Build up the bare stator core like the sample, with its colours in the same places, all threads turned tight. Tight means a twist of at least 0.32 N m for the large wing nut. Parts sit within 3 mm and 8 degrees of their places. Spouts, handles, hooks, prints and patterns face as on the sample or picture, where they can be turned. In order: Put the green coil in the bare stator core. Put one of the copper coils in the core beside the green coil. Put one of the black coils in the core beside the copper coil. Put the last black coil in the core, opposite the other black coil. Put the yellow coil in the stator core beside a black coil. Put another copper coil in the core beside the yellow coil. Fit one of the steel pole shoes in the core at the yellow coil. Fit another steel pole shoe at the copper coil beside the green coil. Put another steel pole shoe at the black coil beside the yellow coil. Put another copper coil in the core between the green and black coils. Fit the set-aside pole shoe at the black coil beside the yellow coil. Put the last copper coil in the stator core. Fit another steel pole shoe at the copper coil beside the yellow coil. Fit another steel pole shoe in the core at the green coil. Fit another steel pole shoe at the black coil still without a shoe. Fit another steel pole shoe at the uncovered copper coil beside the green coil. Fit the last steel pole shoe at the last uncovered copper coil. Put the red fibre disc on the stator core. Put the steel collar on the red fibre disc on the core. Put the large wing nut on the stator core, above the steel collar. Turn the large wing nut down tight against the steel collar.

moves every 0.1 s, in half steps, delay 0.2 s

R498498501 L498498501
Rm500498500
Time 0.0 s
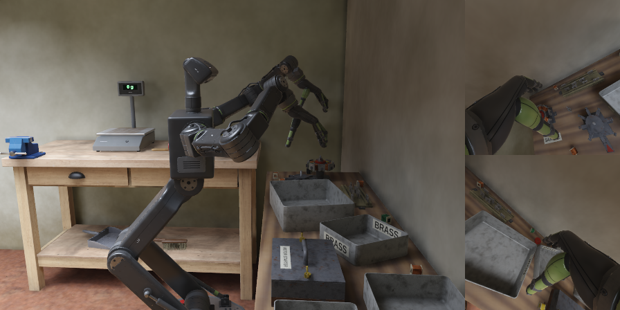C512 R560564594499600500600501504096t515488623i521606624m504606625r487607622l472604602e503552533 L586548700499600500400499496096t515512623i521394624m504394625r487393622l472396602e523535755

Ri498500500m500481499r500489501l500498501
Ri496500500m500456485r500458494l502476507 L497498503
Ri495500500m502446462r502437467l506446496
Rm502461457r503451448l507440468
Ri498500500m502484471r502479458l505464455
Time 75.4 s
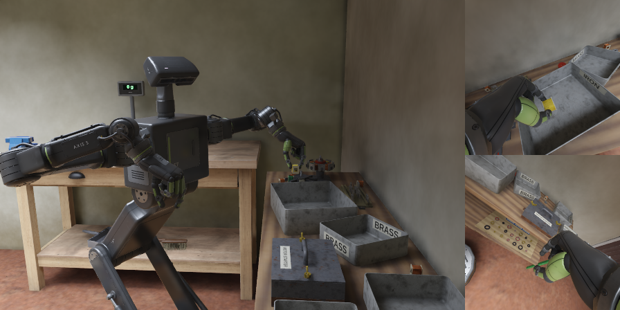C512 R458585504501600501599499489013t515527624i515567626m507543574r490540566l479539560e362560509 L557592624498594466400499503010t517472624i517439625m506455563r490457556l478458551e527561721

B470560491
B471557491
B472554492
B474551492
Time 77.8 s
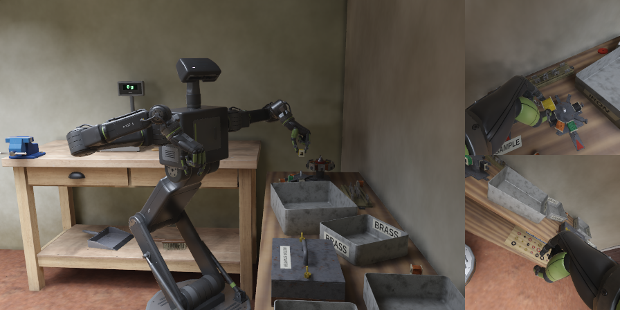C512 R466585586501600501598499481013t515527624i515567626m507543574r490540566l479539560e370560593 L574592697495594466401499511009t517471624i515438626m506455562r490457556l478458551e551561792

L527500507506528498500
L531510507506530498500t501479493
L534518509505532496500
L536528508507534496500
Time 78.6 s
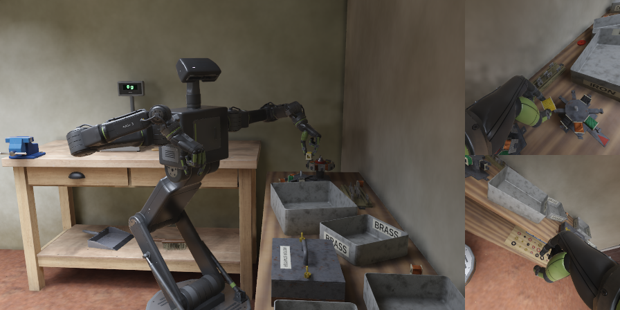C512 R466585586501600501598499481013t515527624i515567626m507543574r490540566l479539560e370560593 L584596700487596477411499545009t517471624i515438626m506455562r490457556l478458551e547561795

L516578504503520495500
L507562502501512498500
L502540499
L500518500t500479493i504521492
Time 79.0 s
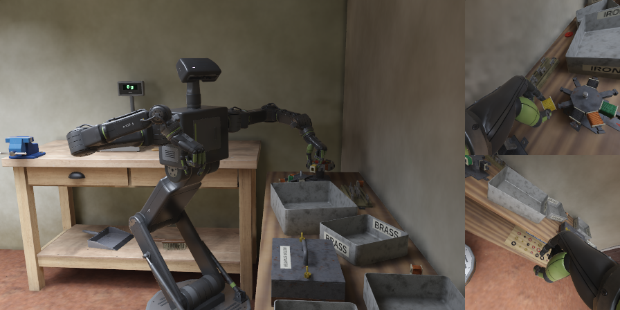C512 R466585586501600501598499481013t515527624i515567626m507543574r490540566l479539560e370560593 L591613702486598483424500565009t517471624i515438626m506455562r490457556l478458551e547562795

hold
hold
hold
hold
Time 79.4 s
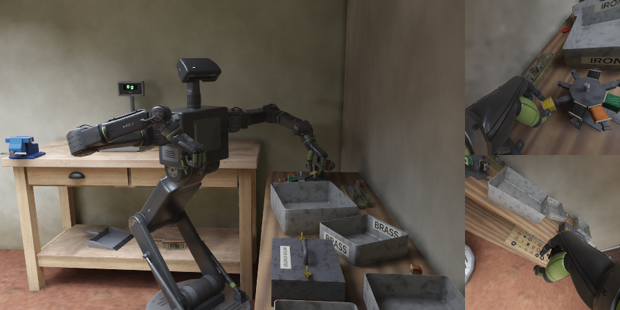C512 R466585585501600501598499481013t515527624i515567626m507543574r490540566l479539560e370560593 L591619702486598484425500566009t516471624i516438626m506455562r490457556l478458551e548562794

hold
L498498499499498498500
L495496497499498496500
L494498495501498496500
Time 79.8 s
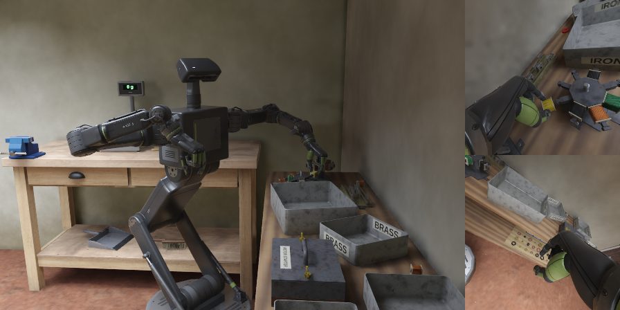C512 R466585585501600501598499481013t515527624i515567626m507543574r490540566l479539560e370560593 L591619702486598484425500566009t515471624i517438626m506455562r490457556l478458551e548562794

L494498495501496498500
L494498495499498498500
L494500495
L498502494
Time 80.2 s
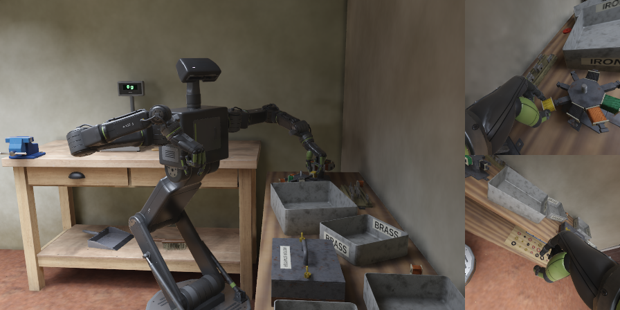C512 R466585586501600501598499481013t515527624i515567626m507543574r490540566l479539560e370560593 L590619701489598484423502564009t515471624i517438626m506455562r490457556l478458551e547562795

L500504492499502502500
L502504493496510507500
L502502493491518511500t504479494
L500502492488518514500
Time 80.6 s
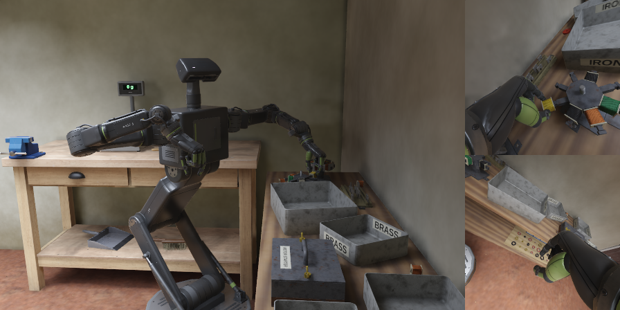C512 R466585586501600501598499481013t515527624i515567626m507543574r490540566l479539560e370560593 L589619700489598483424503565009t514471624i517438626m506455562r490457556l478458551e548562794

L497502490488516514500
L494500495492510509500
L494498500
L495498497500496500500
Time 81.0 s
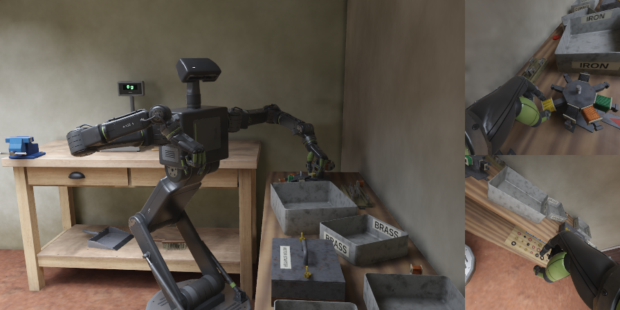C512 R466585586501600501598499481013t515527624i515567626m507543574r490540566l479539560e370560593 L589620698478595478431501573009t515471624i517438626m506455562r490457556l478458551e549562793

L494498493500492500500
L488498489500498500500
L486498488500504500500
L483498486500504500500
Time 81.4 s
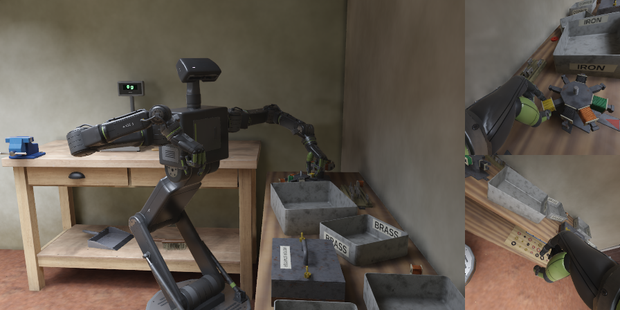C512 R466585585501600501598499481013t515527624i515567626m507543574r490540566l479539560e370560593 L587620697476594476432501573009t515471624i517438626m506455562r490457556l478458551e549562793

L483498486
L488498489
L494498493t504478493
hold
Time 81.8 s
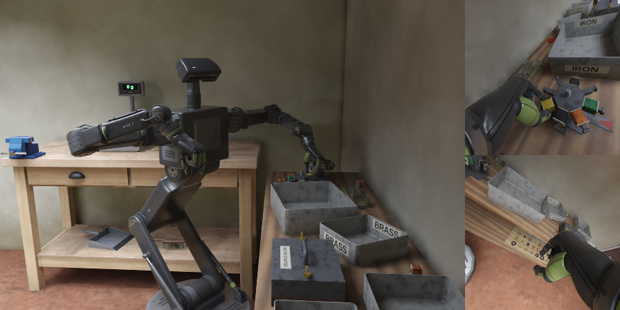C512 R466585585501600501598499481013t515527624i515567626m507543574r490540566l479539560e370560593 L584620695475594477433501574009t515471624i517438626m506455562r490457556l478458551e550562793

hold
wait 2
L498498499
L497498497
hold
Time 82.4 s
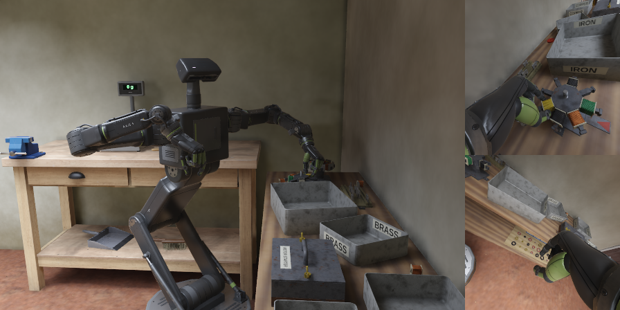C512 R466585586501600501598499481013t515527624i515567626m507543574r490540566l479539560e370560593 L583620694475594477433501574009t515471624i517438626m506455562r490457556l478458551e550563792

hold
Lt504484495i501515495
Lt501494499i500505499
Lt500501500i500499500
L498500499t501503500i501497500
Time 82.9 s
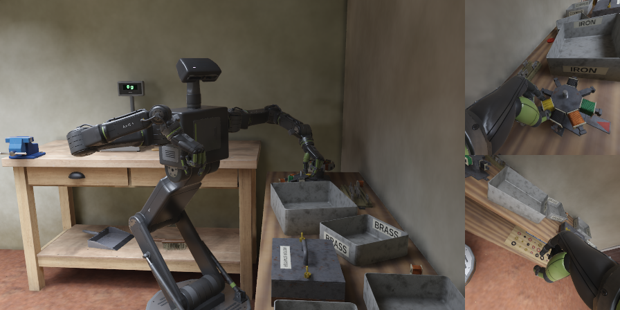C512 R466585586501600501598499481013t515527624i515567626m507543574r490540566l479539560e370560593 L583620694475594477433501574010t515471624i516438626m506455562r490457556l478458551e550563792

Lt501503500i501497500
hold
Lt500501500i500498500m500501502r500501502l500501501
Lt500499500i499499500m500501506r500501504l500501502
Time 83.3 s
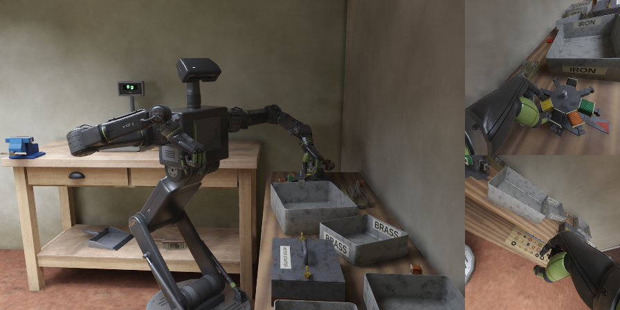C512 R466585585501600501598499481013t515527624i515567626m507543574r490540566l479539560e370560593 L583620693475594477433501574015t515474624i517434626m506455562r490457556l478458551e550563792

L500496500r500502507l501502505
L500488500m500500506l501501503
L499476502500502500500i499500499m500500505r500500502l501502504
L494464508500506500500m500500505r500500502
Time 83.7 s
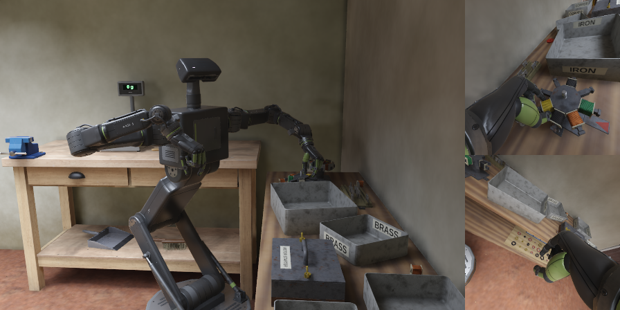C512 R466585585501600501598499481013t515527624i515567626m507543574r490540566l479539560e370560593 L583620693475594477433501574014t515474625i516433626m506457567r490459560l478459553e550563792

L486458517500510500500t500503500i499496500m500500502l501501503
L469466536500518500500m500500502r500500502l500500502
L453482558500528500500r500500502e451496540
L444496569501532502500l500500501e442502543
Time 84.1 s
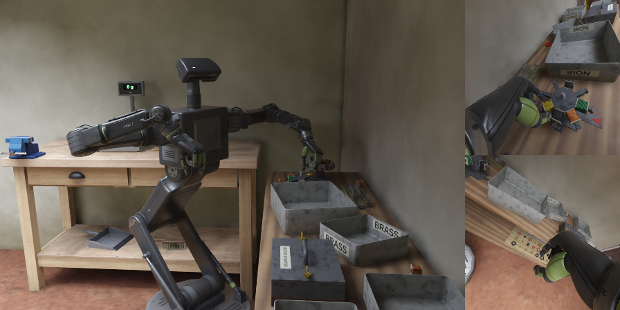C512 R466585585501600501598499481013t515527624i515567626m507543574r490540566l479539560e370560593 L581613695474594478436501577015t515474625i515432625m506457573r490460564l479461558e548562794

L442508570501534502500
L444520569502534501500
L445530567502532501500
L451540559501530502500
